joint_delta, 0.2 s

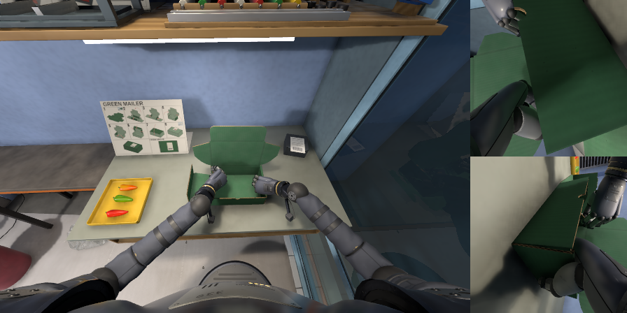R joints 7 31 -33 100 48 -38 -80, 509 -125 32, 67 -2 -74, 1 100 -2, 7, tips 15 33 125, 21 55 126, 4 56 126, -13 56 122, -28 65 110. L joints 7 23 -45 105 -28 -41 -16, 534 100 83, 78 39 -48, -45 89 -1, 2, tips 13 -38 124, 20 -55 125, 4 -56 126, -12 -49 121, -27 -51 109. Torso joints 796. Base. Head 0 50. Camera 128 0 703, 64 0 -77, 0 -100 0

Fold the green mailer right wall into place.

R498499500499498504499493t501515494i500493497m500497498r501494500l500498500 L515520495584552426459503t500502499i500497500m500496500r500495500l500495500 B500500500
